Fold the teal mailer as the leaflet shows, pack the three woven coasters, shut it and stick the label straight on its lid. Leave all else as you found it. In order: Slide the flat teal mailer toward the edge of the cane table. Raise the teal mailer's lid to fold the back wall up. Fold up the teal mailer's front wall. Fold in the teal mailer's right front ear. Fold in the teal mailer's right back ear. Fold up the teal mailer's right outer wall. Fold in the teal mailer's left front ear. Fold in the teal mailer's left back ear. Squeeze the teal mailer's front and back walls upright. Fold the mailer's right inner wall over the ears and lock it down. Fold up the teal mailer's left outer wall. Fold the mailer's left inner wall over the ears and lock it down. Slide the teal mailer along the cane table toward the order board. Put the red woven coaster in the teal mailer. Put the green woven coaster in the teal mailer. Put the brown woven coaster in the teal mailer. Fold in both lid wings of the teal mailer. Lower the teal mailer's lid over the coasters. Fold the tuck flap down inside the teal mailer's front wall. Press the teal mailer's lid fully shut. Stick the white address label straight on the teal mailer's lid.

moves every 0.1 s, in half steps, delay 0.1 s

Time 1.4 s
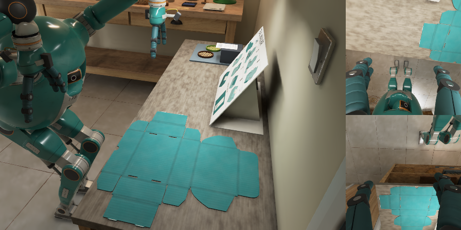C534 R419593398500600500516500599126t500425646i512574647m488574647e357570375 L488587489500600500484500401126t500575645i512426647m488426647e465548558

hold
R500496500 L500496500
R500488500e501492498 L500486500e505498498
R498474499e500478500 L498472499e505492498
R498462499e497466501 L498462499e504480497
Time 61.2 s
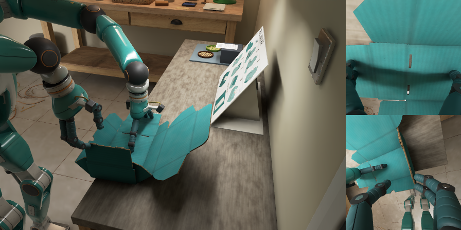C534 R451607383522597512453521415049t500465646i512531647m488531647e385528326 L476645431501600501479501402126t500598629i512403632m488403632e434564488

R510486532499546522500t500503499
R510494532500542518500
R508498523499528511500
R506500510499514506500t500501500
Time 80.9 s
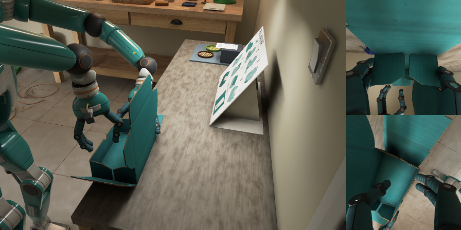C534 R453618385519598492409515460064t500459645i512539647m488539647e396527343 L472636428486561422598498481126t500580642i512433646m488433648e425578520

R456500447483436482500t500497500e455464444
R456504447483436482500e452474441
R456512447484436483500e450488437
R459514446485436481500e446496435 Li500528503m500509503
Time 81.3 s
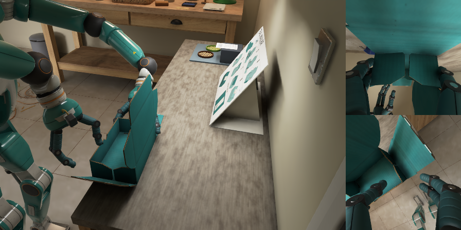C534 R445618376535594492436518425070t500456645i512543647m488542647e388521333 L472636428486561422598498481126t500581642i512433646m488433648e425577520

R462516443484436480500
R467524444484436480500
R476532447484436480500
R486544450483438482500e445546441
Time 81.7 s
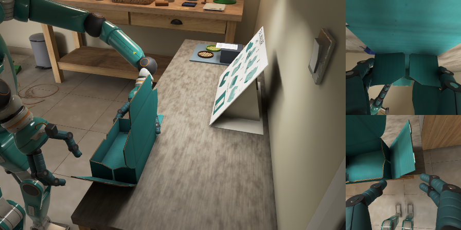C534 R437622364549587502481514403070t500456645i512543646m488542647e376522319 L472636428486561422598498481126t500581642i512434646m488433648e425578520

R502556454487454486500e461564454
R515564460491472491500e480564469
R515548476497484494500e496544486
R510526490499492497500e500526496
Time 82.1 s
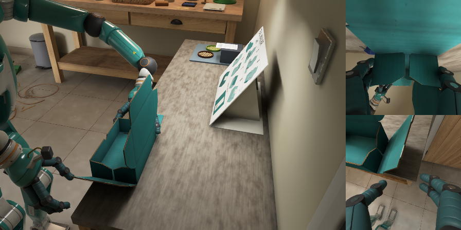C534 R437633356555583511512505401070t500456645i512543646m488542647e367533309 L472636428486561422598499481126t500581642i512434646m488433648e425577520

Re497510496
hold
hold
hold
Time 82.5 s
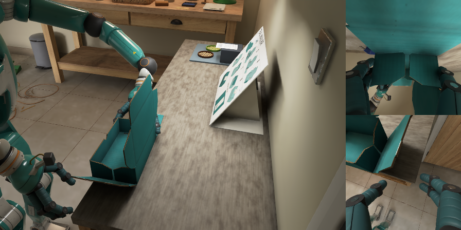C534 R438635355555583512514505401070t500456645i512543646m488542647e367537309 L472636428486561422598498481126t500581642i512434646m488433648e425578520

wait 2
Re496510495
Re486522488
Re479532484
Re477536483
